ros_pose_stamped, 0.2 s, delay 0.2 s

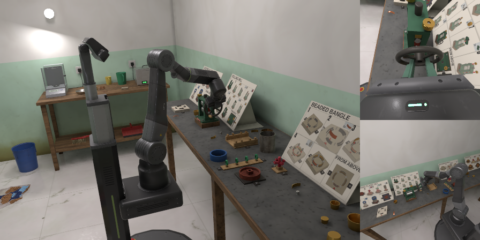R 512 281 147, 16 71 -69, 98 -3 20, 27. Base. Camera -163 -1406 688, 25 92 -32, 95 -29 -8
pose: {position: {x: 0.5116, y: 0.2811, z: 0.1469}, orientation: {x: -0.630, y: -0.668, z: -0.342, w: 0.202}}
gripper: {position: 0.0273}
base: {forward: 0.0000, left: 0.0000, turn_left: 0.000}

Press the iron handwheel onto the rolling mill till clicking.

pose: {position: {x: 0.5106, y: 0.2828, z: 0.0997}, orientation: {x: -0.630, y: -0.668, z: -0.341, w: 0.202}}
gripper: {position: 0.0003}
base: {forward: 0.0000, left: -0.0001, turn_left: 0.000}
